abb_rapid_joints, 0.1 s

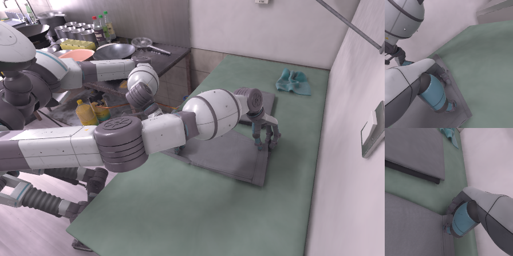R joints 133 6 -108 48 -98 56 -170, 1036 18 27, 6 -37 -93, 85 51 -15, 25, tips 22 37 153, 30 80 154, 6 83 154. L joints 103 46 -70 132 45 -73 51, 640 16 27, 11 -7 -99, -84 53 -13, 49, tips 21 -23 153, 30 -93 154, 5 -93 155. Torso joints 270. Base. Camera 785 -590 697, -6 73 -68, 100 3 -5
T_ROB_R: MoveAbsJ [132.6,6.2,-108.1,48.3,-98.5,56.2,-169.8], vmax, fine, tool0;
T_ROB_R: g_MoveTo 24.6;
T_ROB_R: Set_thumb [21.8,36.6,152.7];
T_ROB_R: Set_index [29.5,80.1,154.2];
T_ROB_R: Set_middle [5.7,83.1,154.1];
T_ROB_L: MoveAbsJ [102.7,46.3,-70.1,131.7,45.4,-72.5,50.8], vmax, fine, tool0;
T_ROB_L: g_MoveTo 49.4;
T_ROB_L: Set_thumb [21.3,-23.1,153.4];
T_ROB_L: Set_index [30.2,-93.0,154.4];
T_ROB_L: Set_middle [5.4,-92.8,154.7];
Set_torso [269.8];
Set_base [0.0,0.0,0.0];

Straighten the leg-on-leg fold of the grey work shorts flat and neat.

T_ROB_R: MoveAbsJ [132.6,6.2,-108.1,48.1,-98.4,56.2,-169.9], vmax, fine, tool0;
T_ROB_R: g_MoveTo 20.1;
T_ROB_R: Set_thumb [21.8,41.6,151.7];
T_ROB_R: Set_index [29.5,76.1,153.2];
T_ROB_R: Set_middle [5.7,79.1,153.1];
T_ROB_L: MoveAbsJ [102.3,46.4,-70.2,131.8,44.6,-72.1,51.1], vmax, fine, tool0;
T_ROB_L: g_MoveTo 52.1;
T_ROB_L: Set_thumb [24.0,-21.0,153.9];
T_ROB_L: Set_index [30.1,-93.1,154.4];
T_ROB_L: Set_middle [5.5,-92.5,154.6];
Set_base [0.0,0.1,0.0];
